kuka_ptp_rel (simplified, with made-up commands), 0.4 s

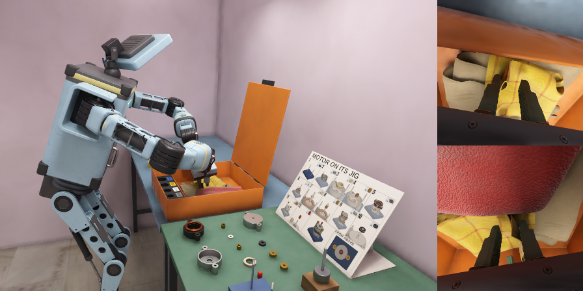R joints 87 38 -91 98 82 -52 -47, 479 -82 56, 6 47 -88, -96 -20 -17, 27. L joints 98 21 -104 102 63 -64 10, 459 18 60, 21 -17 -96, 96 21 18, 27. Torso joints 462. Base. Camera 291 -1415 642, 18 94 -28, 98 -17 5

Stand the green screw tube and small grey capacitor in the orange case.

R: PTP_REL {A1 0.10, A2 0.22, A3 0.06, A4 0.41, A5 -0.07, A6 -0.15, A7 0.27}
R: GRIP(36.0)
L: PTP_REL {A1 1.03, A2 -0.48, A3 -0.99, A4 -0.09, A5 0.86, A6 0.23, A7 0.39}
L: GRIP(35.8)
